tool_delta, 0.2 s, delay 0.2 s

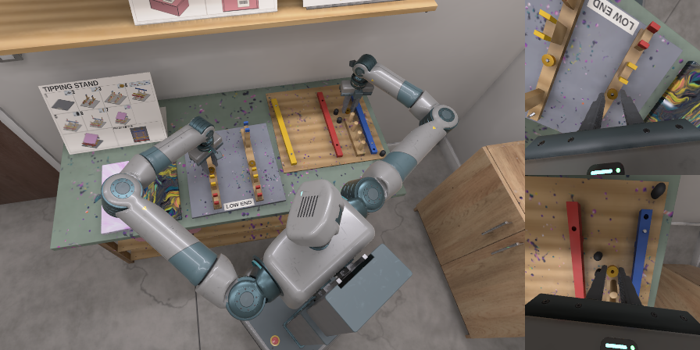R 403 1166 944, 0 100 0, 100 0 6, 27. L -191 1157 638, 0 100 0, -65 0 -76, 37. Base. Camera 1228, 1 89 46, 100 -1 0

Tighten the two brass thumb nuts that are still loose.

R492440478500500459473
